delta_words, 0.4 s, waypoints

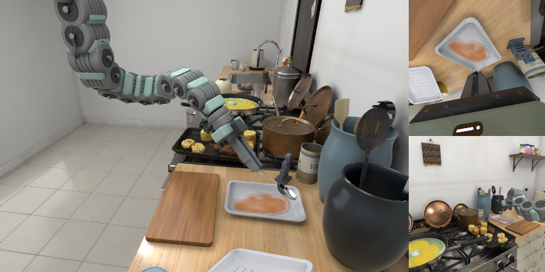R 145 380 604, 58 70 -41, 58 0 82, 10. Base. Camera 503, 0 43 90, 100 0 0

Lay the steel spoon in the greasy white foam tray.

R right 1 down 43 tipaway 0 close 9 B500500500
